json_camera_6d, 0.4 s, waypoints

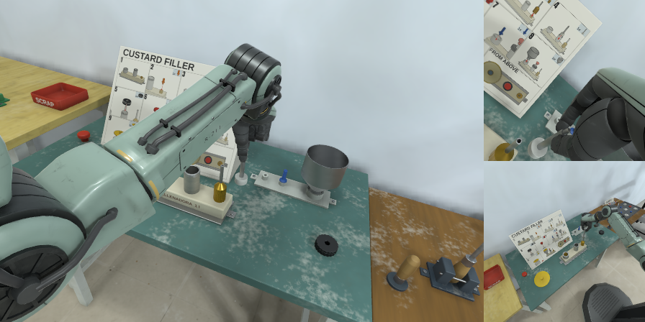R 7 -23 646, -8 78 62, 24 -58 78, 0, tips 19 42 149, 22 68 150, 8 54 76, -14 51 68. Camera 545, 11 -81 -58
{"arm": {"position": [0.007, -0.023, 0.646], "rotation": [-0.967, -0.213, 0.140, 0.241, -0.583, 0.776], "gripper": 0.000, "thumb": [0.019, 0.042, 0.149], "index": [0.022, 0.068, 0.150], "middle": [0.008, 0.054, 0.076], "ring": [-0.014, 0.051, 0.068]}}

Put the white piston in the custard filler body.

{"arm": {"position": [-0.066, -0.073, 0.645], "rotation": [-0.964, -0.232, 0.127, 0.237, -0.547, 0.803], "gripper": 0.000, "thumb": [0.021, 0.052, 0.146], "index": [0.024, 0.059, 0.147], "middle": [0.008, 0.054, 0.076], "ring": [-0.014, 0.051, 0.067]}}
